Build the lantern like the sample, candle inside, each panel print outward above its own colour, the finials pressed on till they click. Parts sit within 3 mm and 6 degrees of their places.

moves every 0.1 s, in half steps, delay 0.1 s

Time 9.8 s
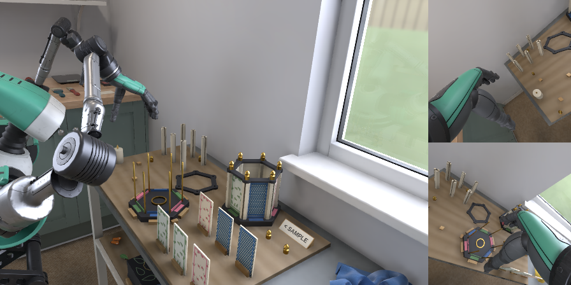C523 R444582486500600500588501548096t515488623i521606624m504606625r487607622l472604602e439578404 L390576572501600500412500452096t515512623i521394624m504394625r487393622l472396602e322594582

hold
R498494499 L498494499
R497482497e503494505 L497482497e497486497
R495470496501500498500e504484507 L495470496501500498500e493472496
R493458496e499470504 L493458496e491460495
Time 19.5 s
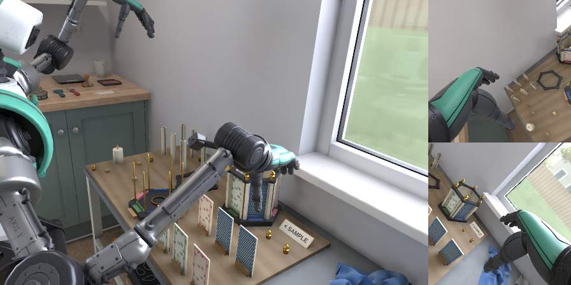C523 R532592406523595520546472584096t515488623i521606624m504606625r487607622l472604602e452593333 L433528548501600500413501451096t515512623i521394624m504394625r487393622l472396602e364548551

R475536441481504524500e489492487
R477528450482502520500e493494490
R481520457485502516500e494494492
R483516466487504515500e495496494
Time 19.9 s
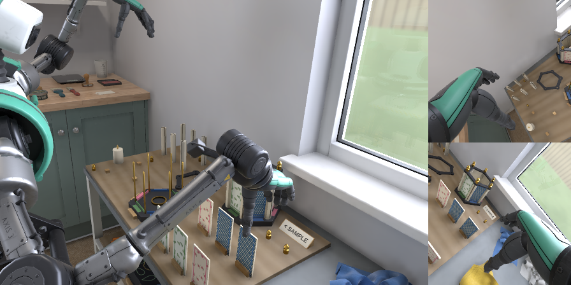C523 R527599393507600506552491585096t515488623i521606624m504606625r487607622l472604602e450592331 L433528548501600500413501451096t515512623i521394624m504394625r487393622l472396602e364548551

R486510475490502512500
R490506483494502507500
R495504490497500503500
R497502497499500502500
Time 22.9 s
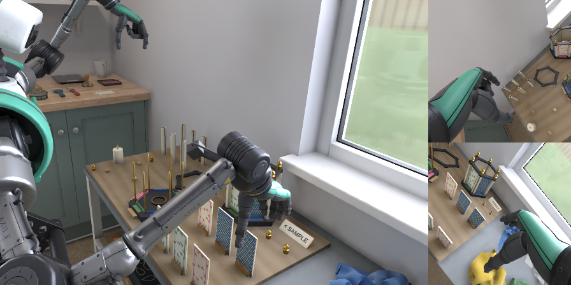C523 R524601388500600500554500584096t515488623i521606624m504606625r487607622l472604602e448591330 L430540550501600500408501462049t515498625i515413625m506456574r490460566l479461559e354552553

L472598517498528499500t500495500i500507500r500500499
L473600515500528500500t501481499i502522497m500500497r500500498l500500498
L473600515500530500500t500499500i500501500m500501500r500499500l501500500
L473600515498530501500t499500500m500500501r500500501l500500501
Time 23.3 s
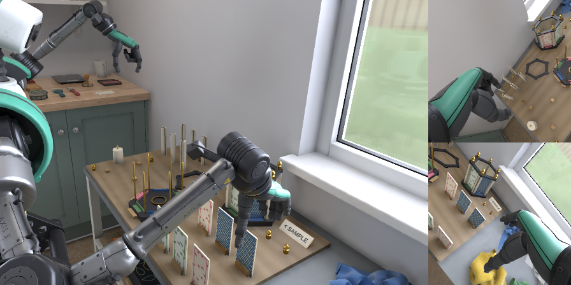C523 R524602388500600500554500584096t515488623i521606624m504606625r487607622l472604602e448592330 L425561553501600500402501482028t516485625i516428625m506456573r490460565l479461558e335561551

L472600517498530501500t499506500r500500501
L472600517500528500500
L472600517500528500500
L473600515498530499500
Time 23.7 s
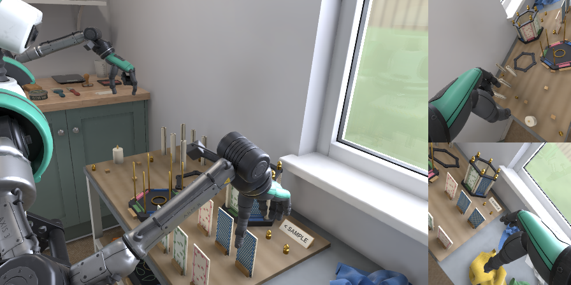C523 R524602388500600500554500584096t515488623i521606624m504606625r487607622l472604602e448592330 L419582557500600500400500503036t515489625i515418626m506456575r490460566l478461560e319560545

L473602515498530499500e473498484
L473602515500528500500e484506491
L472600517500528500500e495506496
L474596518500530500500
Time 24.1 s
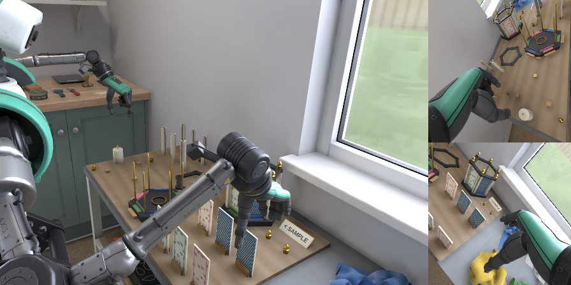C523 R524601388500600500554500584096t515488623i521606624m504606625r487607622l472604602e448592330 L414604560500600499403500524036t515489624i515418626m506456575r490460566l478461560e313559542

L473602513500530500500
L478594512502526499500
L480584511502520501500
L485570508500516500500
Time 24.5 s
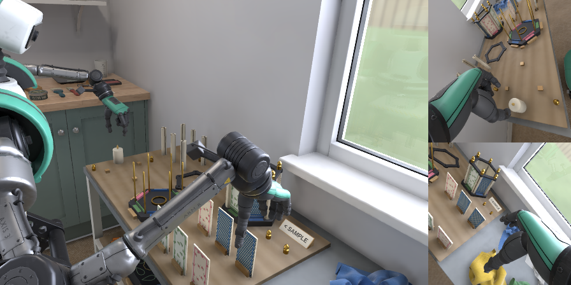C523 R524602388500600500554500584096t515488623i521606624m504606625r487607622l472604602e448592330 L409624563500600499409500542036t515489624i515418626m506456575r490460566l478461560e314560542

L493548504
L496528501
hold
L500502500
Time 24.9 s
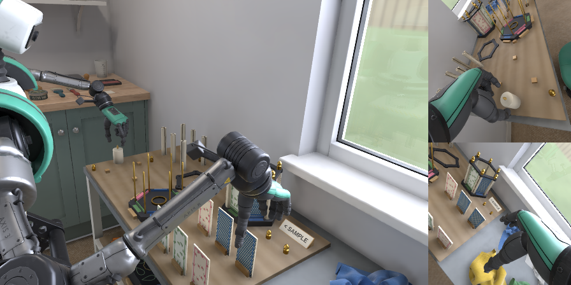C523 R524602388500600500554500584096t515488623i521606624m504606625r487607622l472604602e448592330 L407634564500600499412500547036t515489624i515418626m506456575r490460566l478461560e316562544

hold
L500500500
L500502500t500496500i500503500
L502512501502502501500t500494500i500505500
L503524503
